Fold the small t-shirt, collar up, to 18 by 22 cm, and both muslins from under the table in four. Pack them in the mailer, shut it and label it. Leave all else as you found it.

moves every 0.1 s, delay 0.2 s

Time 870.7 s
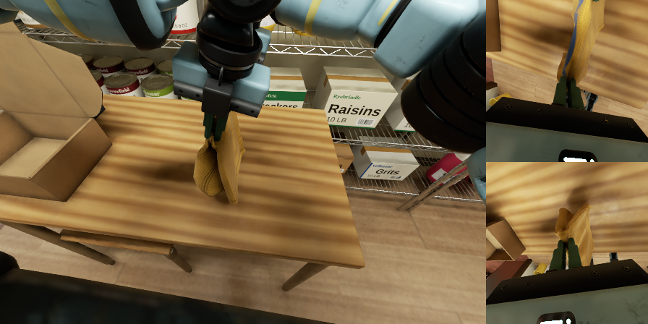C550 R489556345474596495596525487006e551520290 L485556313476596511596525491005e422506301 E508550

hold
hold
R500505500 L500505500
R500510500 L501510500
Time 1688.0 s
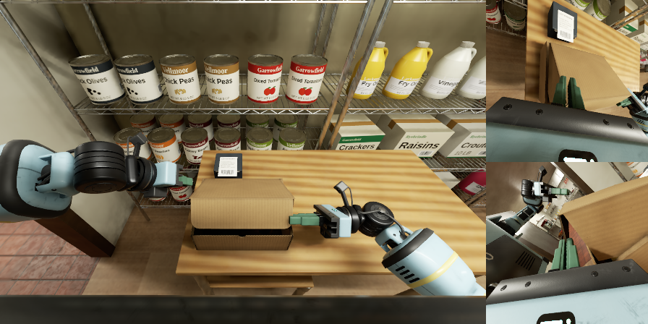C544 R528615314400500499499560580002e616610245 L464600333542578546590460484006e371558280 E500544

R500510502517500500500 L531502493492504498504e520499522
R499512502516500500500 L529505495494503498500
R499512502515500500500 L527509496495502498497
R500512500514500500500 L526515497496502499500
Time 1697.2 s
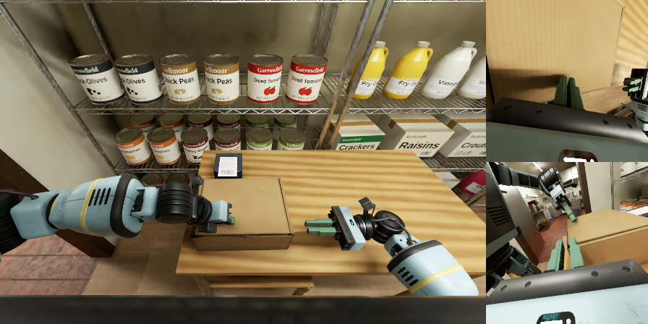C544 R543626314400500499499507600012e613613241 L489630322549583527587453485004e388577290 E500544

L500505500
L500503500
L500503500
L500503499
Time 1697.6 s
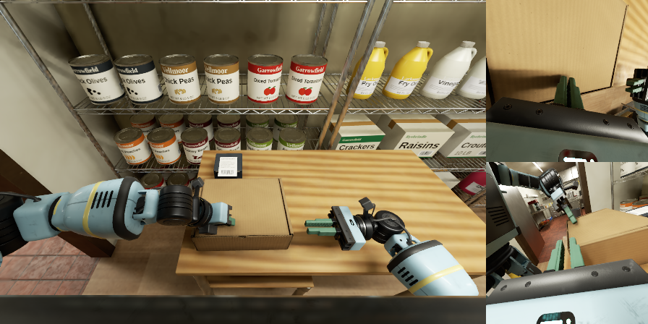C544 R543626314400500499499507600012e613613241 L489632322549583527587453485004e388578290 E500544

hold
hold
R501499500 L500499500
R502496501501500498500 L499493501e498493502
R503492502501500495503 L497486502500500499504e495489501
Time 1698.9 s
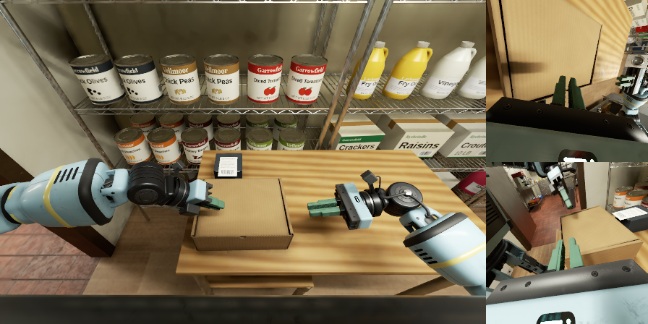C544 R542611322404530500501501600010e623600252 L480616330567571521574434488012e375567282 E500544

R494480518503500486500 L480486521497500488500
R493482518503501487496 L481488521496501488504
R492483518503501487500 L482489521496501488500
R491484518502500487500 L482490522497501488500
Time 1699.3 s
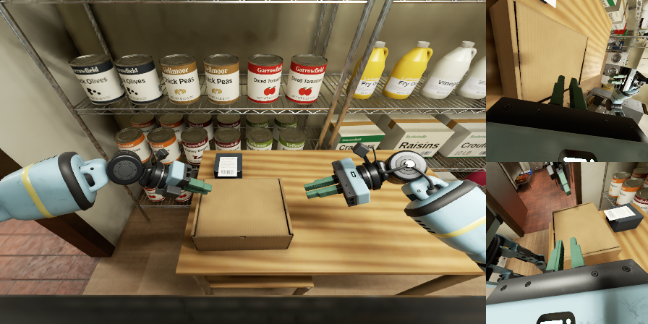C544 R540601330413549502501496600013e623592265 L471609339579559518561421491016e371569277 E500544

R490484519502500486500 L481490524497501488500
R489486519503500486496 L481491525497501488504
R488487519503500487500 L482492525497501488500
R488489520503500487500 L482494525496501489500
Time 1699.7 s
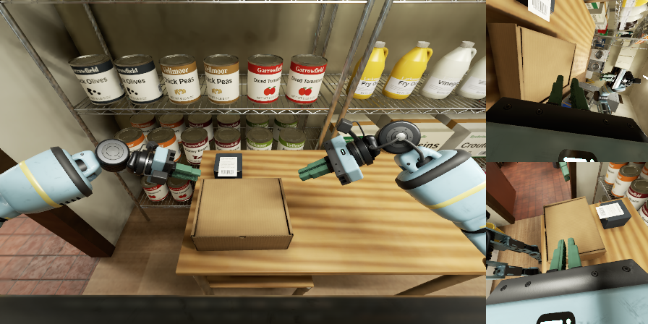C544 R536595338424565505500493600005e618586278 L462605349588545514546411494020e373574277 E500544

R490491516502500489500 L485496522497500491500
R493494512501500492500 L489497516498500494500
R496497506 L495499508499500497500
hold
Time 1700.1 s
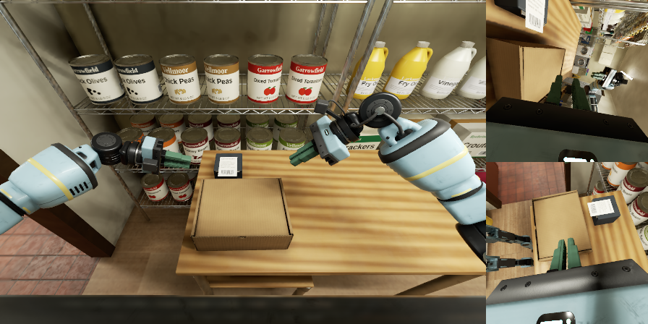C544 R531590346436577507498489599005e611580289 L455603358594532511532405498020e378578280 E500544

L500500500
hold
hold
hold
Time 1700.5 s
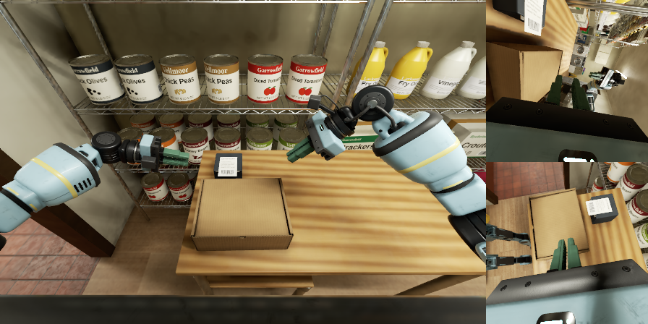C544 R530590347438578507498489599005e610579290 L454602360595530511530405498020e379579281 E500544

hold
L500501500
hold
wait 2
R500504500 L500504500
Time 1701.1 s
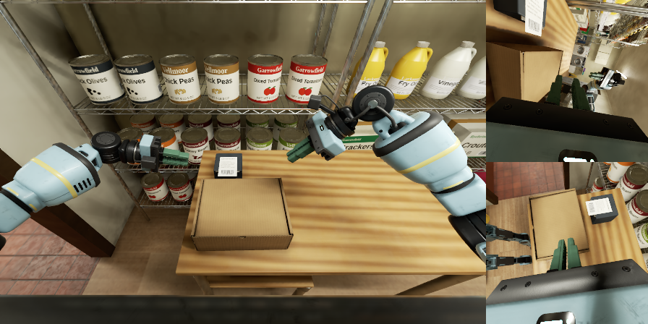C544 R530590347438578507498489599005e610579290 L454602360595530511531405498020e379579281 E500544

R500513501499500500500e503510503 L500513500498500500500e501521499
R500523501498500500500e505520507 L500523499e501540499
R500530500e507529508 L501532499498500500500e501550499
R500524500e507527507 L500524501e502546499
R500522499e506526506 L500522500e502541499
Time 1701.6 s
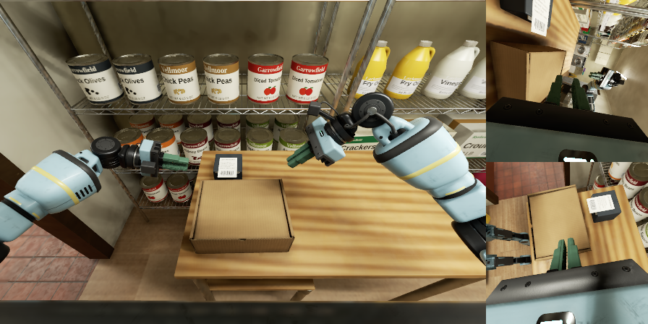C544 R530594341438578505498492600005e612583285 L454607353595531510531405501020e379588274 E500544

R500519499e504525507 L500519500e500536500
R500517500e503524507 L500517501501500499500e500534500
R500518500e503524506 L500517501e501534500
R500517500e503523506 L500516500e502533500
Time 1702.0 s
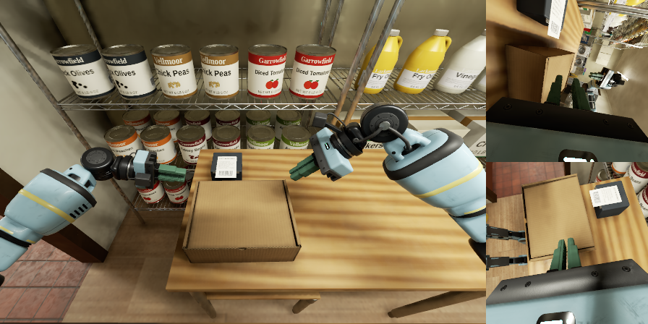C544 R530592331438578506498491600005e614583279 L454605344595531510531405501020e380593265 E500544

R500516500501500500500e502523506 L500516500501500500500e502532501
R500515500e502522505 L500515501e504532501
R500512500501500500500e502519506 L500511501501500500500e505531501
R500506500501500500500e501513505 L500505501501500500500e505524501
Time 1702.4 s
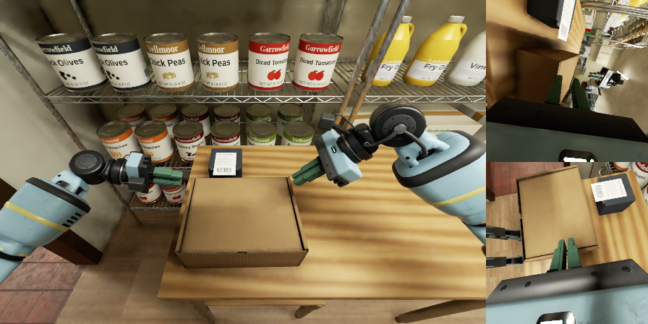C544 R530588325438578507498490599005e615582275 L454601338595530511530405500020e381596259 E500544

R500500500 L500500500501500500500e504512501
L500498500
hold
hold
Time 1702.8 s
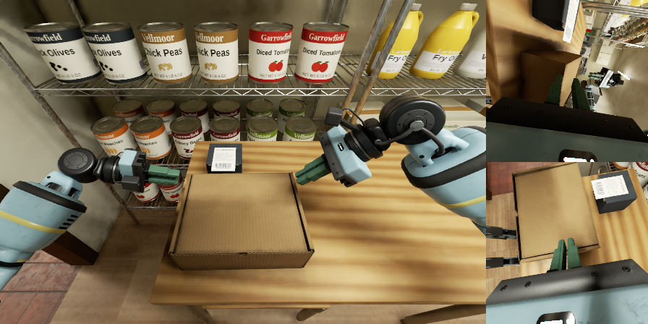C544 R530584323438578508498489599005e615578274 L454596336595530511531405498020e383596257 E500544

hold
L500503506500500499500
L500504512499500498500
L501506518499500496500
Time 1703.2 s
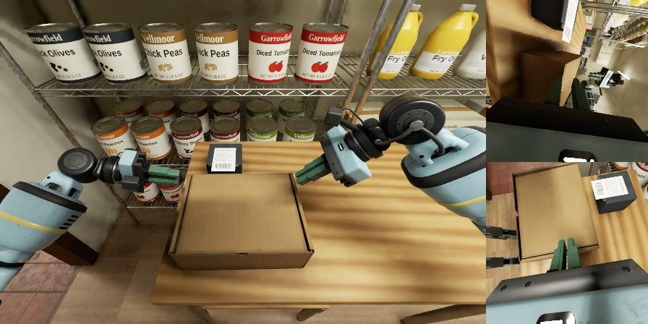C544 R530584323438578508498489599005e615579274 L454597336595530511530405498020e383597258 E500544

L502508522499500495500
L503509522499501495500
L504509520498500496500
L506510517499500497500
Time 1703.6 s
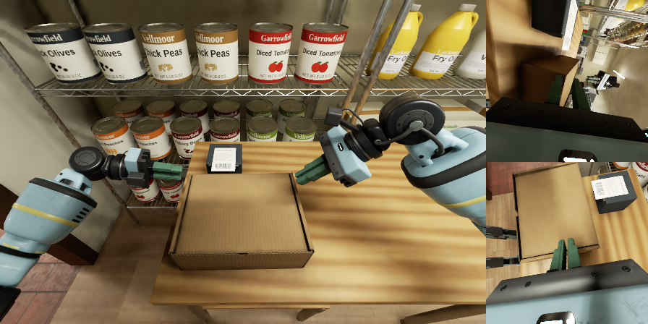C544 R530584323438578507498489599005e615579274 L454600344596524510524403500020e390598264 E500544

R500500500 L510512515499500497500
L516513512
L521513510500500499500
L523511508500500498500
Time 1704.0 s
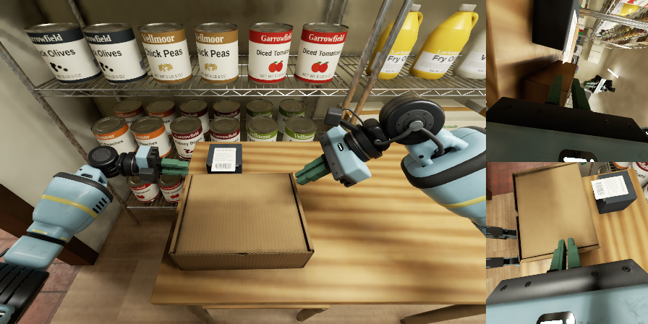C544 R530584323438578507498489599005e615579274 L458604351598519509519402501020e398598270 E500544

L522510506
L518506503
L514503502
L507501500
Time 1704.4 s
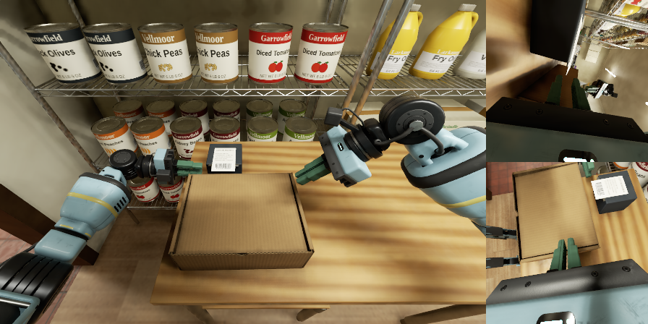C544 R530584323438578507498489599005e615579274 L467609355598517509517401502020e404600273 E500544

hold
L500500500
hold
L501501501500500499500
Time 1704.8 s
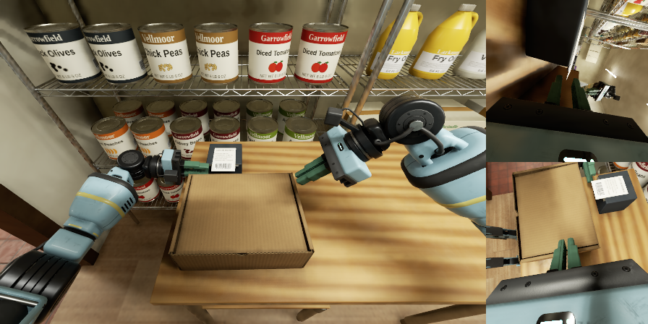C544 R530584323438578507498489599005e615579274 L470609355598517509517402501020e405600273 E500544

L504502502500501497500
L509502503500502495497
L513502502500501496500
L514502501
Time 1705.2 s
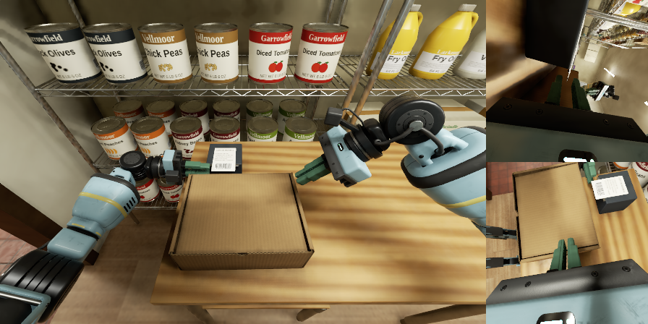C544 R530584323438578507498489599005e615579274 L472610356599513508513401501017e408600275 E500544

L512502501500500500497
L510501501500500500493
L508501501
L505501500
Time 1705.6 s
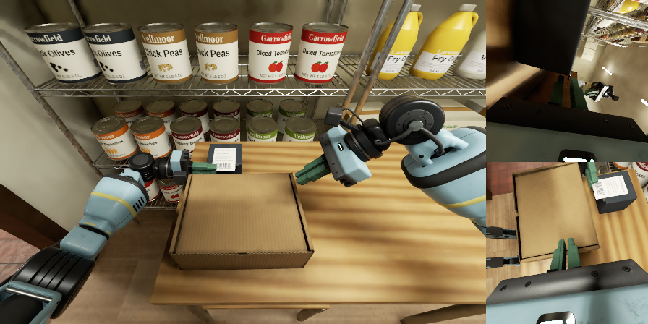C544 R530584323438578507498489599005e615579274 L477610356599512508512401501009e411601276 E500544

hold
hold
hold
L500500500500500500503
L500500500500500500503
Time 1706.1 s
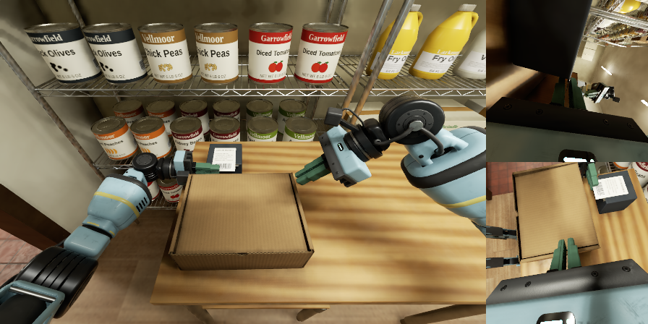C544 R530584323438578507498489599005e615579274 L478610356599512508512401501009e412601276 E500544

L500500500500500500495
hold
hold
L500502500500500500495
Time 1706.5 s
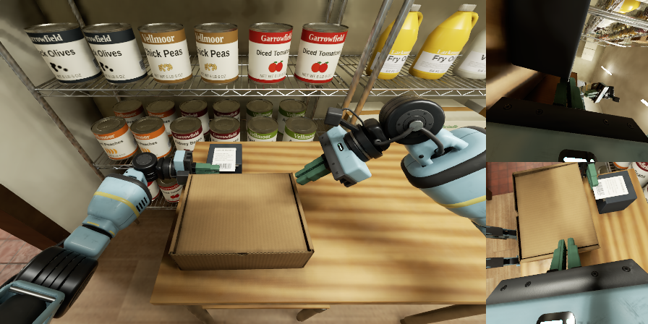C544 R530584323438578507498489599005e615579274 L478610356599512508512401501004e412601276 E500544

hold
hold
hold
L499503500498500501500
L499502500497500501500
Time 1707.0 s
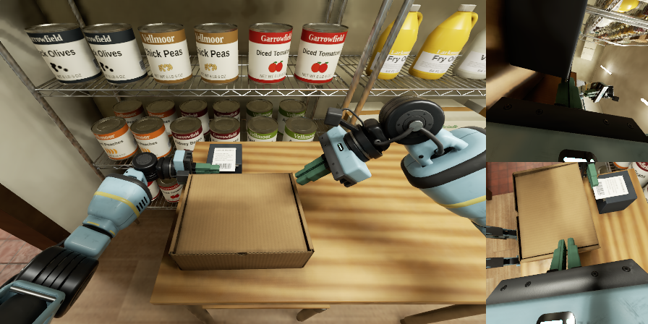C544 R530585323438578507498489599005e615579274 L478610356599511508511401500000e412601276 E500544

L499500500495500501500
L499498500494500501500
L499496500494500501500
L499495500494500501500
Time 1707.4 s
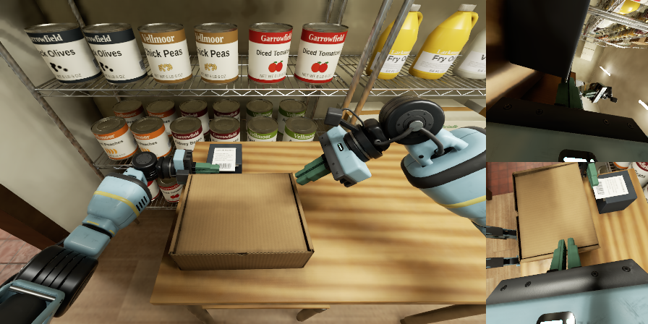C544 R530585323438578507498489599005e615579274 L478609356599512507511401506000e412601276 E500544

L499495500494500500500
L499496501495500500500
L500497500
L500498500
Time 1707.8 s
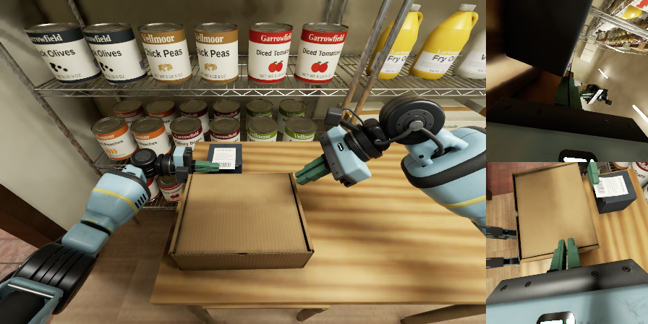C544 R530584323438578507498489599005e615579274 L478607356599513506512402514000e411600277 E500544

hold
hold
L500500500
L500496500
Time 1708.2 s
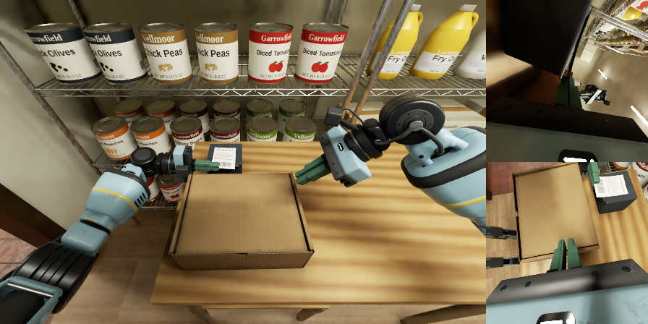C544 R530584323438578507498489599005e615579274 L478607356599513506512402515000e411599277 E500544

L500490500
L500483499501500500500e492496500
L500478496502500500500e489496499
L500476491503500500500
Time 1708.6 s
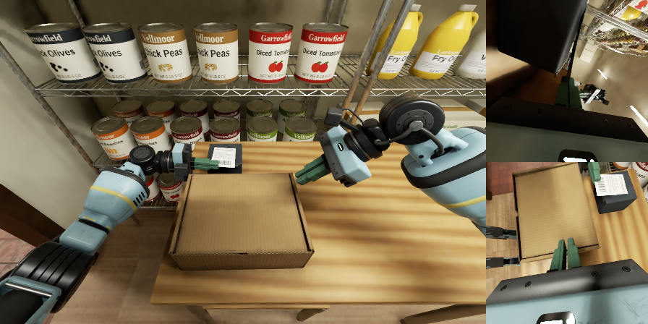C544 R530585323438578507498489599005e615579274 L478603356599513506512402514000e410599277 E500544

L500476484504500500500
L499482478505500500500
L499489475505500500500
L500495473503500500500
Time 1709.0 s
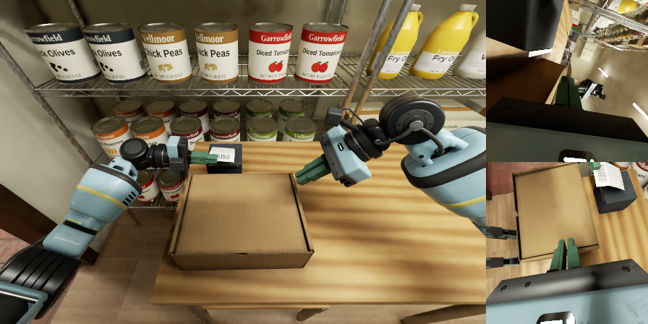C544 R530584323438578507498489599005e615579274 L478593350599513507512401508000e404600273 E500544

L501498473503500501500
L500500472
L500500471502500501500
L500500471502499501500
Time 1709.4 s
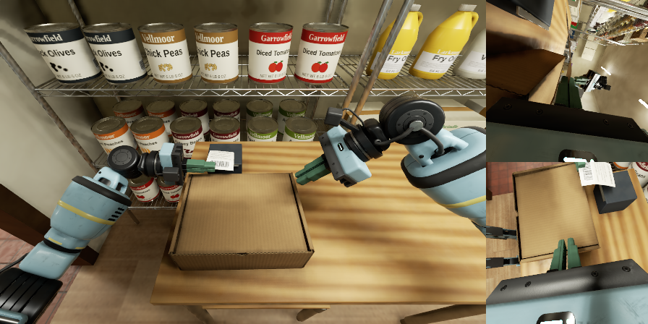C544 R530584323438578507498489599005e615579274 L478592338599514508514401504000e397603264 E500544

L500500470503500501500
L500500470502500501500
L500500471502500502500e483499480
L500501471502500502500
